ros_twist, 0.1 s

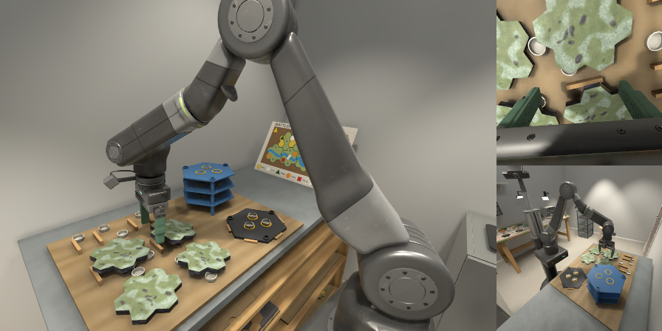R 557 221 87, -2 6 -100, 100 -4 -2, 103. Base. Camera -3 402 458, 70 -64 -32, -66 -75 5

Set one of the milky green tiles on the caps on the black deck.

twist: {linear: {x: 0.019, y: 0.085, z: -0.049}, angular: {x: 0.00, y: 0.00, z: 0.00}}
gripper: {position: 0.103}
cmd_vel: {linear: {x: 0.000, y: 0.000}, angular: {z: 0.00}}
